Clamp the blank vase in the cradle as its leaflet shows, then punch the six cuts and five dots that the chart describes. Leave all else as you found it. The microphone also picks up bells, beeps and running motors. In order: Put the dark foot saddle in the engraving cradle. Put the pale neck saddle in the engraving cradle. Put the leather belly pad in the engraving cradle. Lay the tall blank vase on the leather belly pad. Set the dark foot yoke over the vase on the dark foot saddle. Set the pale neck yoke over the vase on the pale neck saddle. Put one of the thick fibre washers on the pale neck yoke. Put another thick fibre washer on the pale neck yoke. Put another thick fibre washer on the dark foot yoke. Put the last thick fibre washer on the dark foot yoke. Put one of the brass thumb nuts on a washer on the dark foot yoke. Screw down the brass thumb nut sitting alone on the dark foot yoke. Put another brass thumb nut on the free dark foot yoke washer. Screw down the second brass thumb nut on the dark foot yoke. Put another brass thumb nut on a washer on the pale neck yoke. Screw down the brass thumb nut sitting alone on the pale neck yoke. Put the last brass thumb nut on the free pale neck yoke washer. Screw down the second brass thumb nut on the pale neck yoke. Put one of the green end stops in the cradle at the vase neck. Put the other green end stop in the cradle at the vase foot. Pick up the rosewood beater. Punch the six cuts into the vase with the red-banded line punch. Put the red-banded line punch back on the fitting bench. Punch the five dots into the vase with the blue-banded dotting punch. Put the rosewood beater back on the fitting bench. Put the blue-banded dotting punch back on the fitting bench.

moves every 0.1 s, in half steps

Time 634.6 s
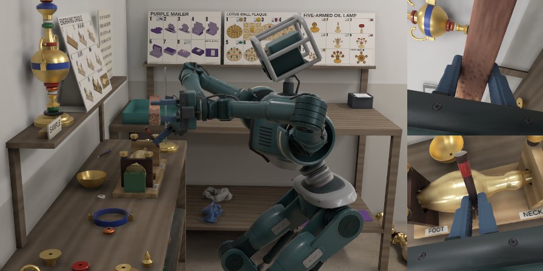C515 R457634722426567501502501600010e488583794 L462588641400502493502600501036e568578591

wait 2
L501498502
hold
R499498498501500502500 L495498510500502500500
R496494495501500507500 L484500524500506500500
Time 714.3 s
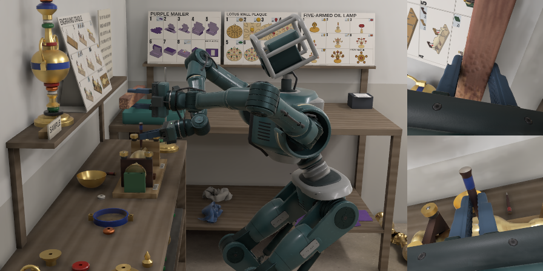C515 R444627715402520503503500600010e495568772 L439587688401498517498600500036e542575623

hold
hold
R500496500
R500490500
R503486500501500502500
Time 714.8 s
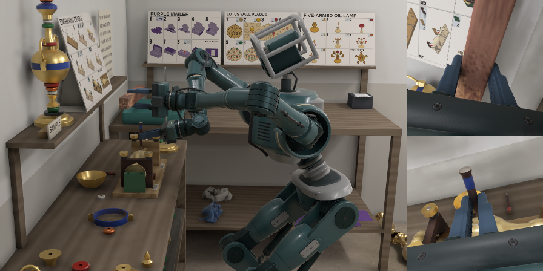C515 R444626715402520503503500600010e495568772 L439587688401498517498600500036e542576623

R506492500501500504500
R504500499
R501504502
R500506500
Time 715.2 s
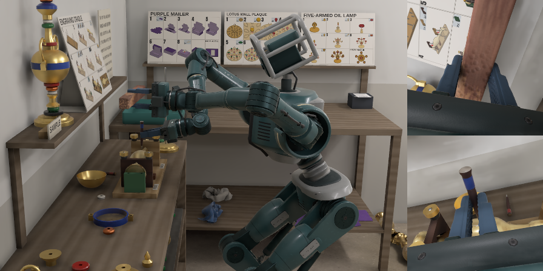C515 R445625715402519503503500600010e496567772 L439587688401498517498600500036e542575623

R500508500
R500510500e502502493
R498508501
R500506500
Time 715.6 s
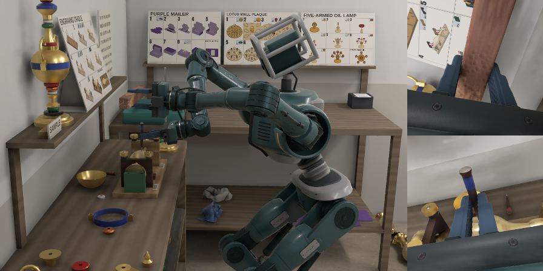C515 R445627715402518503503500600010e496568771 L439587688401498517498600500036e542576623

hold
hold
L499614498500498503500e465566488
L502714499e439628481
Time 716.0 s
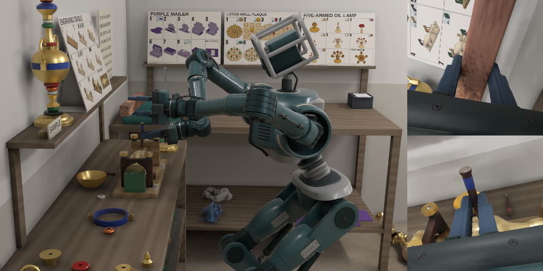C515 R445627715402518503503500600010e496568770 L439602688401498516498600500036e539579623

L507608499500500503500e473566487
L510374499e539430503
R501500502 L507316505496502498500e556388515
R501490502 L497400503500502494500
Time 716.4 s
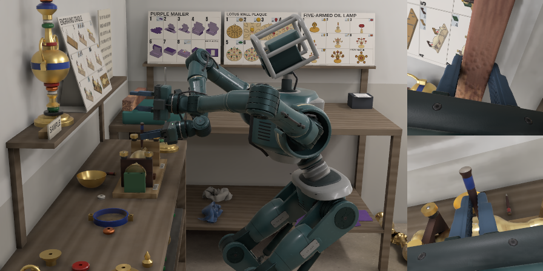C515 R445627716402518503503500600010e496568770 L440587689401497516497600499036e541577622

R492488499499500493500 L483488499502500493500
R483490499500500487500 L479500500500500494500
R486496502500500487500 L481500503500500494500
R493502501 L484500500500500494500
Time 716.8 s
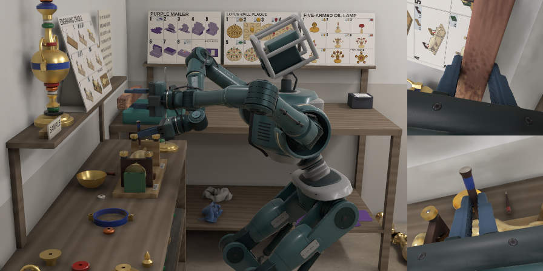C515 R443625716403526503503500600010e496567774 L436587689401501516501600500036e541574625

R499506498 L490500498
R502508499
R500508500 L498500501
R500510500
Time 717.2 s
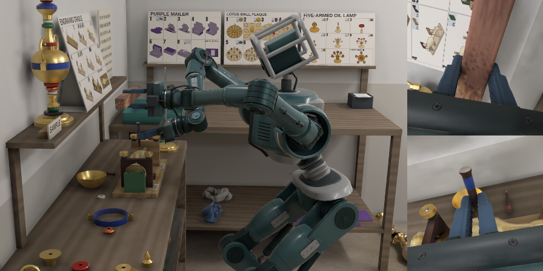C515 R442627715403526503503500600010e495568774 L435587689401502516502600500036e540574625

hold
hold
hold
R501496502
R501488502
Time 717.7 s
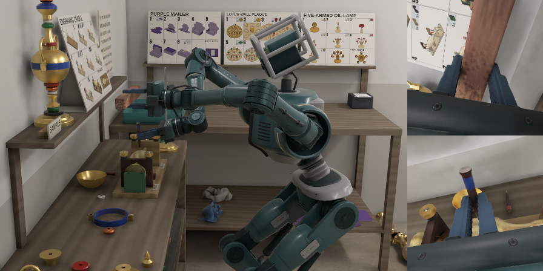C515 R443627715403525503503500600010e495568774 L435587689401502516502600500036e540574626

R503488500498500501500
R504494499500500503500
R504500499
R502504499
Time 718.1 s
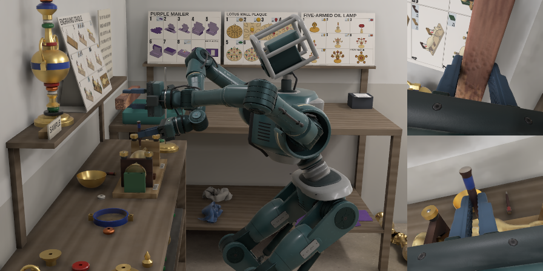C515 R443625715403525503503500600010e496567774 L435587689401502516502600500036e540574626

R500506500
R500508500
R501508502
R501508502
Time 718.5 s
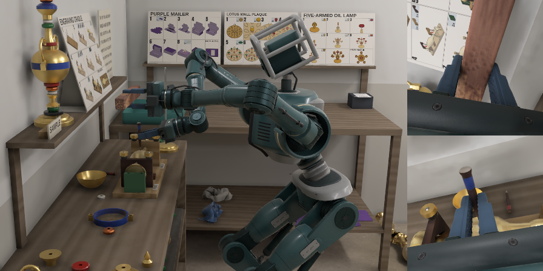C515 R443627715403524503503500600010e495568774 L435587689401502516502600500036e540574626

R500506500
hold
L500500500502500499500
hold
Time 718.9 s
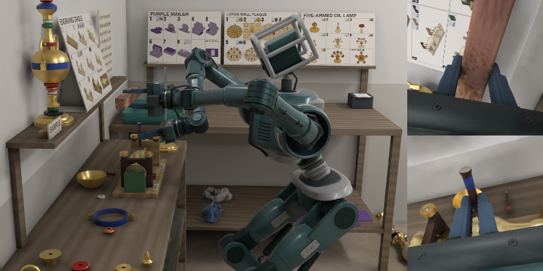C515 R443627715403524503503500600010e495568773 L435587689401503516503600500036e540574626

hold
R498498501e504492499
R498490501
R498488501
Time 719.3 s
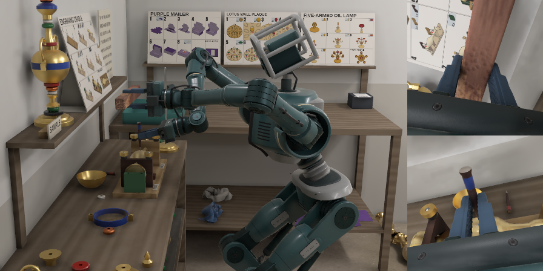C515 R443626715403524503503500600010e496567773 L435587689401503516503600500036e540574626

R498492501
R499498498
R499502498
R502506499
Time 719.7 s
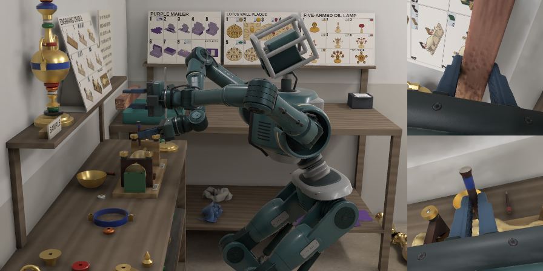C515 R443625715403525503503500600010e496567774 L435587689401503516503600500036e540574626

R500508500
R500510500
R500508500
R501506502
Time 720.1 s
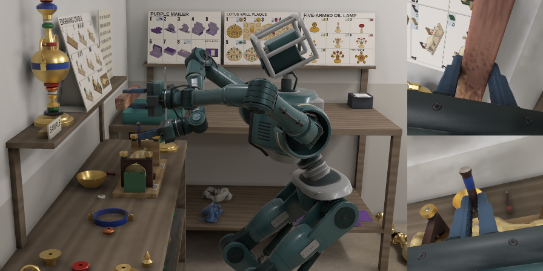C515 R443627715403524503503500600010e495568773 L435587689401503516503600500036e540574626

hold
hold
R500498500
R500490500
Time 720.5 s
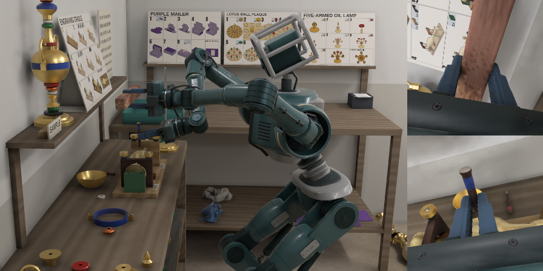C515 R443627715403524503503500600010e495568773 L435587689401503516503600500036e540574626

R501488502
hold
R503500500
R502502499500500503500
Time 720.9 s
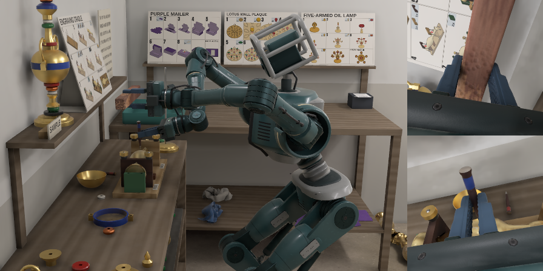C515 R443625716403525503503500600010e496567774 L435587689401503516503600500036e540574626

R502506499
R500508500
R500510500
R500508500
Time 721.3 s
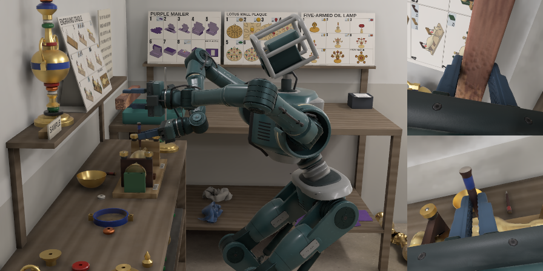C515 R443627715403523503503500600010e495568773 L435587689401503516503600500036e540574626

hold
hold
L504614499500498503500e469568482
L510712499e444630475
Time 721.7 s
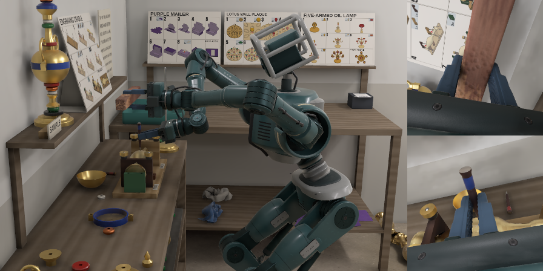C515 R443627716403523503503500600010e495568773 L436594688401502515502600499036e538578624

L508602501e476566484
L502378499501502502500e536430508
R501500502 L498312504
R501492502 L495402504500500497500
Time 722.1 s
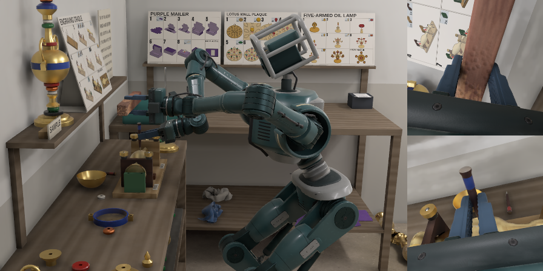C515 R443627716403523503503500600010e495568773 L436589689401501516501600500036e540575624

R492490499500500494500 L484490500500500494500
R484492500500500487500 L482502500500500494500
R487496500500500487500 L484502500500500494500
R494502500 L486502499500500494500
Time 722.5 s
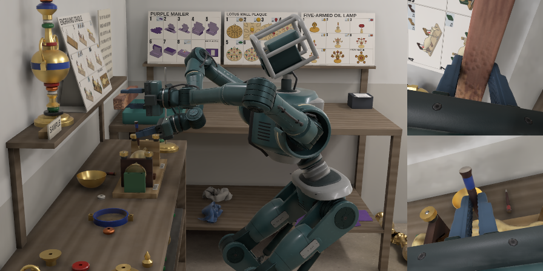C515 R441625716405530503503500600010e495567776 L433588689401505516505600500036e540573627

R499508498 L490502498
R500508500
R501508502
R501508502e502500493
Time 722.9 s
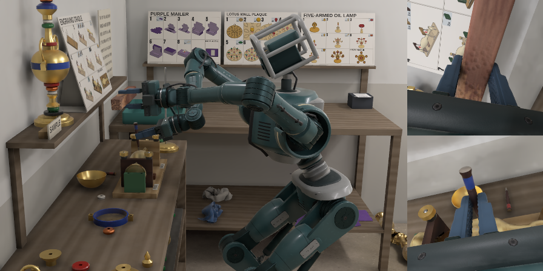C515 R441627715405530503503500600010e494568776 L432588689402507516507600500036e539572628

hold
R500508500
hold
hold
L506618500e470566481
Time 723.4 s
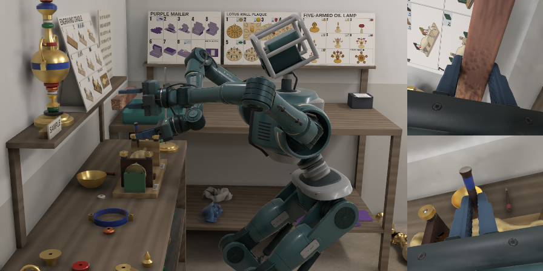C515 R441627715404529503503500600010e495567775 L432588689402507516507600500036e539572628

L514710501500500497500e450622469
L506592500e478552487
L489364499e532420522
R503500500 L487318506e541386536
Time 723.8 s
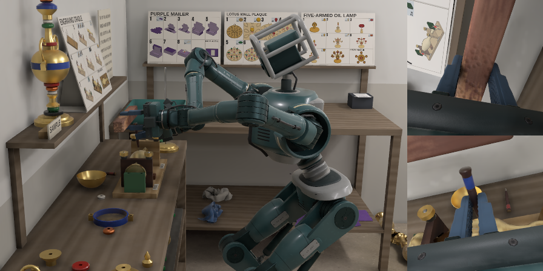C515 R441627715404529503503500600010e495567775 L432599688402508516508600500036e536579626

R500492500 L490410503500500497500
R492490499500500494500 L485496497500498494500
R484494500499500490500 L483504499502500496500
R487498500499500490500 L486502502502500496500
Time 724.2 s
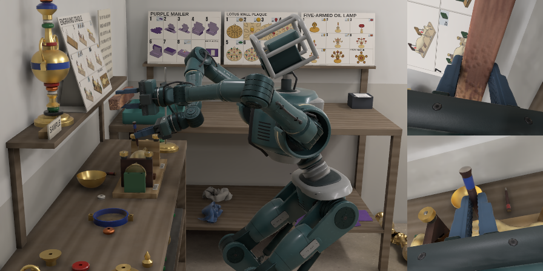C515 R440626716406533503503500600010e495567777 L429588689402510516510599500036e538571630

R494502500 L487504500500500494500
R502506499 L492502499
R503508500
R503510500
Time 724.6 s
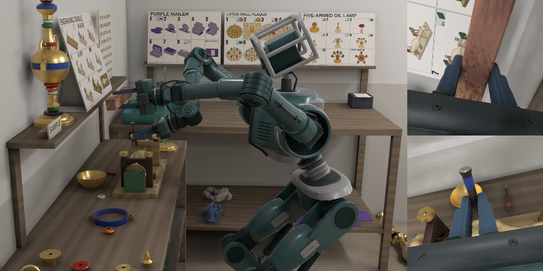C515 R439627716407535503503500600010e494567777 L428589689402513516513599500036e538570631

R500508500
R500506500
hold
hold
R500498500
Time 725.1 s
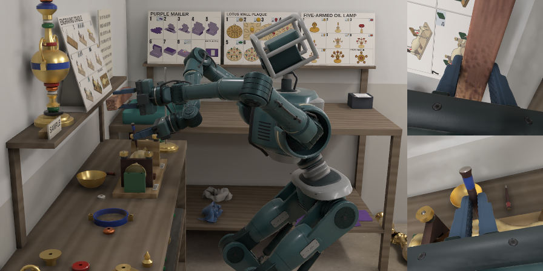C515 R439627716406535503503500600010e494568777 L428589689402513516513599500036e537570631

R500490500
R497488500499500498500
R497492500499500498500
R497500500
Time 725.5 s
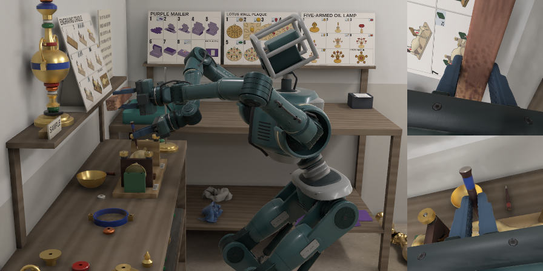C515 R439626715407536502503500600010e494567778 L428589689402513516513599500036e537570631

R500504500
R500508500
R502508499
R500508500
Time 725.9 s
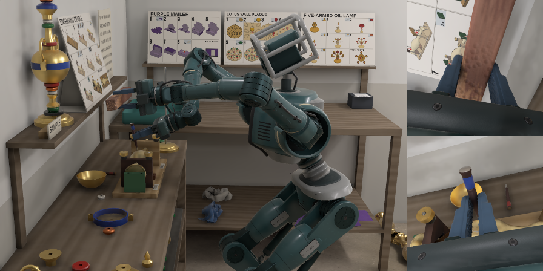C515 R439627715407536502503500600010e494568778 L428589689402513516513599500036e537570631

R501506502
R501506502
hold
hold
R500498500
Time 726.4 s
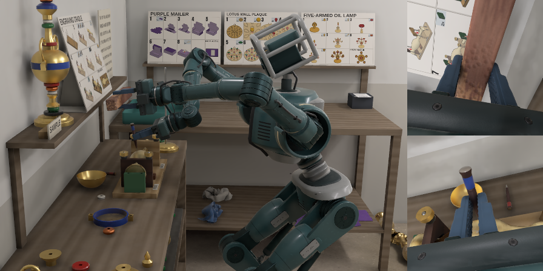C515 R439627715406535502503500600010e494568778 L428589689402513516513599500036e537570631

R500490500
R498488501
hold
R501500502
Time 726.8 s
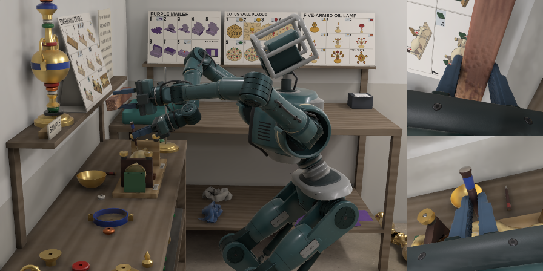C515 R438626716407536502503500600010e494567778 L428589689402513516513599500036e537570631

R503504500
R503506500
R502508499e503498495
R502508499
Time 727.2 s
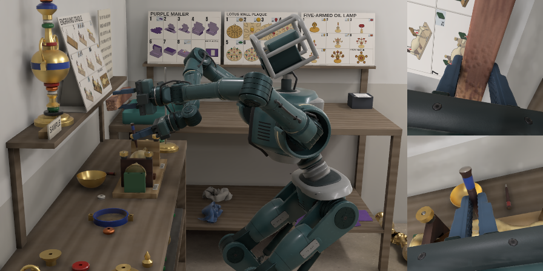C515 R439627715407536502503500600010e494568778 L428589689402513516513599500036e538570631

R501508502
hold
hold
hold
L514620498502500499500
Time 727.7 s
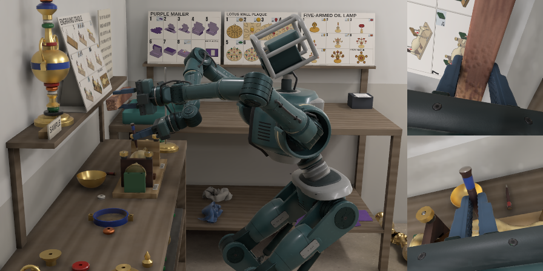C515 R439627716406535502503500600010e494568777 L428589689402513516513599500036e538570632

L527712498500500497500e455626454
L510598497e480554480
L479368500e529418531
L477318507497502500500e539384545
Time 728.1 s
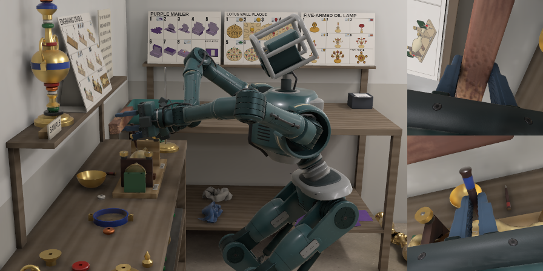C515 R438627716406535503503500600010e494568777 L428601688402514516514599499036e535577629

L493406504
L497484497
hold
hold
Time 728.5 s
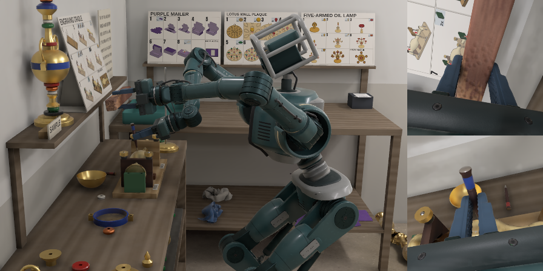C515 R439627716406535503503500600010e494568777 L427589689402514516514599500036e538569632

hold
hold
L499502498
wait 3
R503484497 L511502485
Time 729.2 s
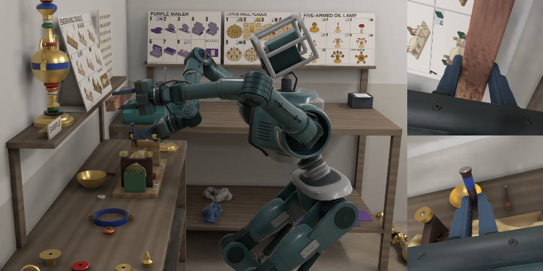C515 R439627716406535503503500600010e494568777 L427589689402514516514599500036e537570632

R510464497500498503500 L525506471501498502500
R540454492501500510500 L543508449501496504500
R569466488501500510500 L554510437501496504500
R559492494500500494500e517482496 L562514425501496504500
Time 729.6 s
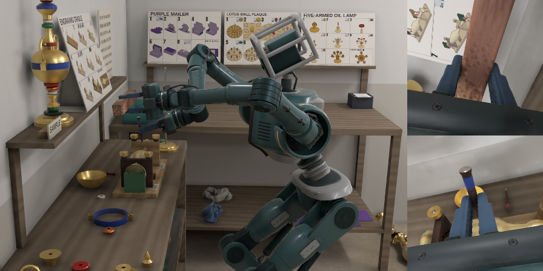C515 R446621714405532502502500600010e498564777 L435591679402512514512599500036e545573623

R529512506499500474500e504492523 L567516421500496506500
R510522515499500462500e493502541 L567516421500494506500
R509522516499500459500 L567516418501494504500
R510522515499500459500 L568516420501496504500
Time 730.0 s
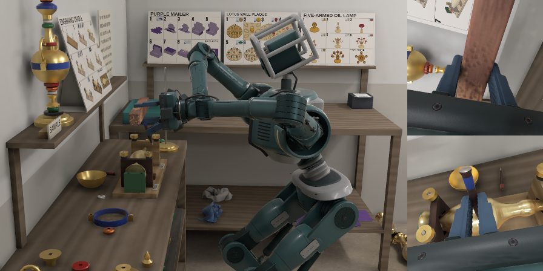C515 R451624717415552502502500600010e497563783 L449595663401509511509600501036e561582609

R512524514499500462500 L564514427501496504500
R513524515499500462500 L551512440501496504500
R512522516499500462500 L542510451500496503500e554558477
R510518515498500464500 L533508461500498503500e545554482
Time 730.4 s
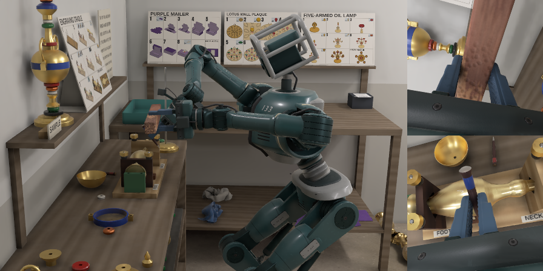C515 R453629720433574501502500600010e494566791 L460597650400506508506600501036e577593602

R509514511499500472500 L528506465500498503500
R507510508500500479500 L534506457500498503500
R504506505501500486500 L547510447501496504500
L558514432501496504500
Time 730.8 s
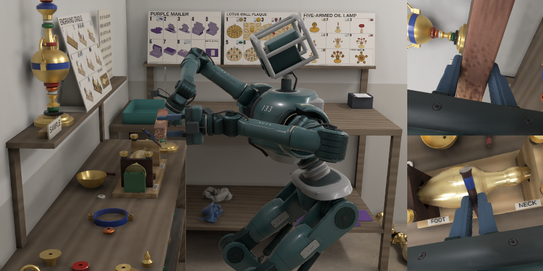C515 R455631721446584501502500600010e493569794 L468599641400504506504600500036e588604600

R501500502 L562514425500496506500
L558512432500496506500
L548510445501496504500
L533506461
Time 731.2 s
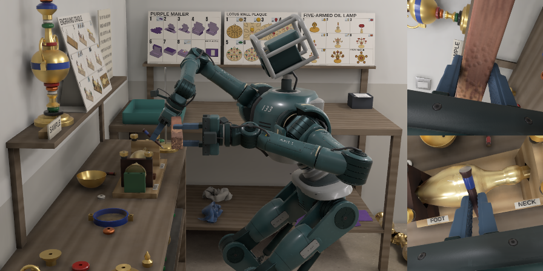C515 R455631721446584501502500600010e493569794 L480602627400501503501600500036e604619603

L522504473501498502500
L510500487
hold
L500498500
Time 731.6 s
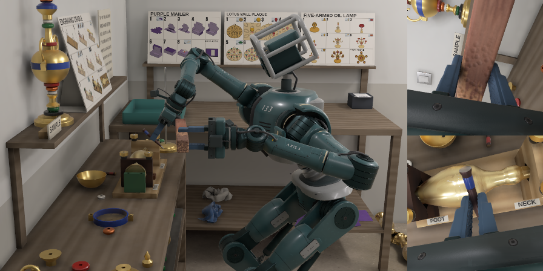C515 R455631722446584501502500600010e493569794 L483603623400500503500600500036e608622604

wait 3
L501498502
hold
hold
L500498500
hold
hold
R491496511500506500500
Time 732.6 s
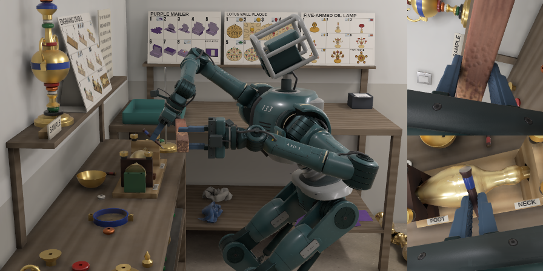C515 R455631722446584501502500600010e493569794 L483603623400500503500600501036e608622604

R477494522500512500500
R465490536500516500500
R459488541500520500500
R459486541500520500500
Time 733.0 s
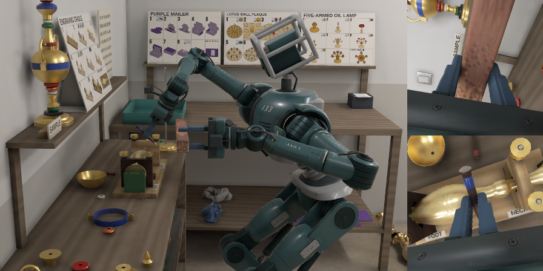C515 R447629729447585508515500599010e492570796 L483603624400500503500600500036e608622604

R465488536500518500500
R474492528500512500500
R483494517500508500500
R491496508
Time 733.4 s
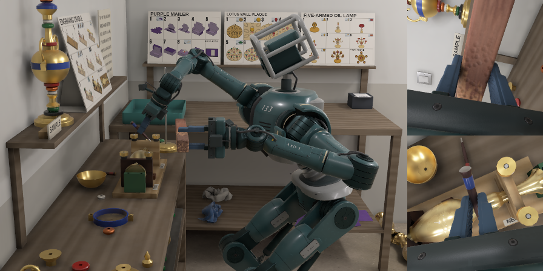C515 R442627734448585512523500597010e492570798 L483603623400500503500600500036e608622604

R497498503
hold
hold
R506494482498504501500e503490479
R510486460497506500500
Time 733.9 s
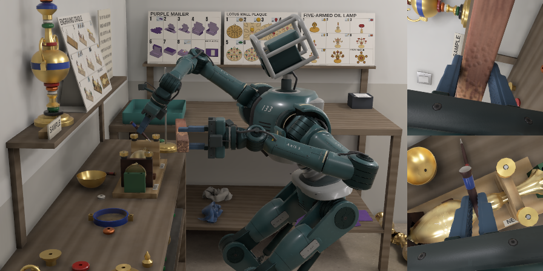C515 R442627733448585512524500597010e492570797 L483603624400500503500600500036e608622604

R515476434497510497500
R521474424495514497500
R531476447492524497500
R539482485486530496500
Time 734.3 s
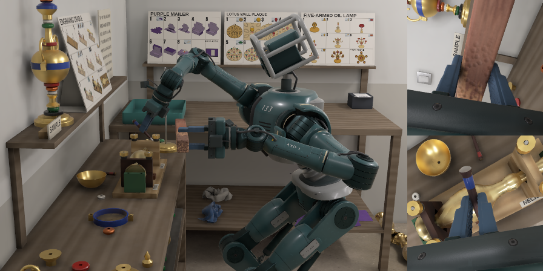C515 R447622720452586515534503594010e493568784 L483603623400500503500600501036e608622604

R541492536483534496500
R541504575483536496500
R540510598483538496500
R541510599483536496500e521494598
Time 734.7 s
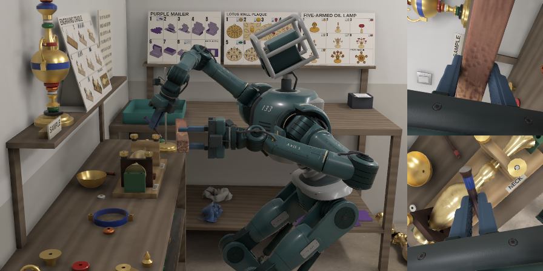C515 R455622732458589515557513581010e495566796 L483603624400500503500600500036e608622604

R542510601485536495500e527498598
R541510599485536495500e530506599
R541510599483536496500e532514599
R541510599485536497500e538520599
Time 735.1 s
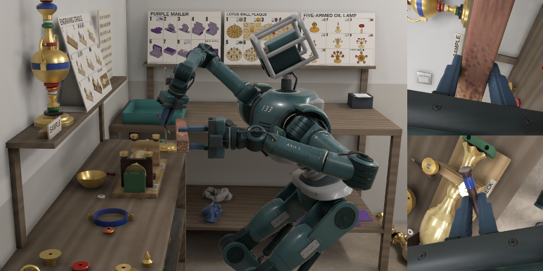C515 R464624753464592514576520562010e501567818 L483603623400500503500600501036e608622604

R541510599486536496500e542528598
R541512599485536495500e548538599
R541512599483536496500
R541510599485536497500
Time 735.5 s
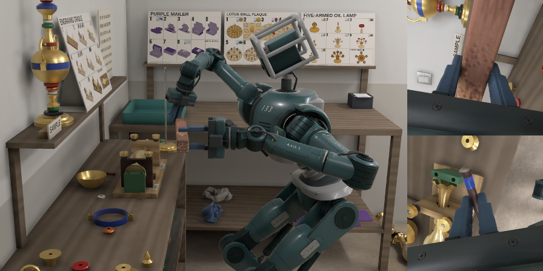C515 R472627773470595512589524538010e511575838 L483603624400500503500600500036e608622604

R541510602484536500500
R541510602486538502500
R539510601487536503500
R538510599488536505500 L500498500
